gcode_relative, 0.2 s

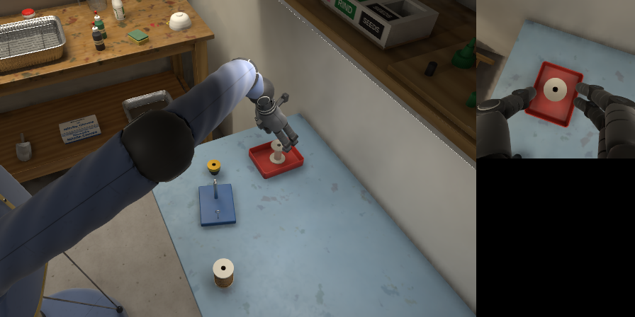R 928 267 122, 32 19 -93, 50 -87 0, 71, tips 0 -48 177, 15 46 178, -15 46 178. Base. Camera 612 -593 1017, 14 66 -74, 98 -19 1

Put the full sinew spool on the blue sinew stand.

G91 G1 X-17.3 Y-25.2 Z31.3 A0.1 B-0.1 C-1.3 S71.7
